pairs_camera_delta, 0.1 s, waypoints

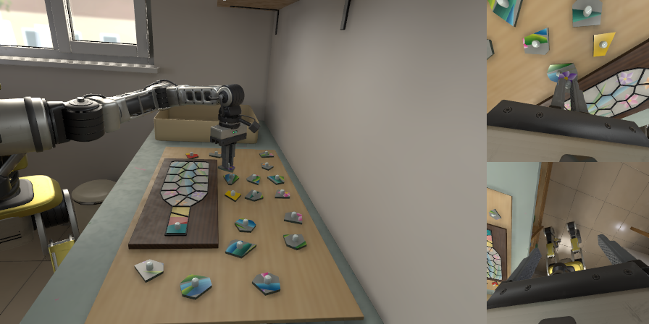R -510 -51 286, -7 92 39, -80 19 -57, 110. L -49 1 887, -6 91 40, -67 26 -69, 11. Base. Camera 431, 7 -92 -39

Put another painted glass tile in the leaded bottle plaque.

R: position x=+0 y=+0 z=+0 | L: position x=-17 y=+10 z=-29 rotation rx=+1.3 ry=-22.6 rz=-9.3 grip=-11 | base forward=+0 left=+0 turn_left=+0.0
